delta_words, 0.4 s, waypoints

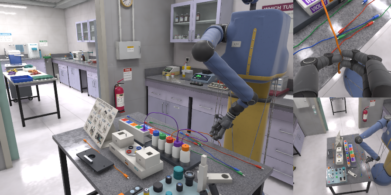R 447 637 1249, -51 86 6, 12 0 99, 0, tips 0 -11 159, 15 7 160, -15 6 160. Base. Camera 690, 0 27 96, 100 1 0

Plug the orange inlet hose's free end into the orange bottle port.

R left 20 up 20 near 15 cw 24t500507495i500494496m500494496 B500500500
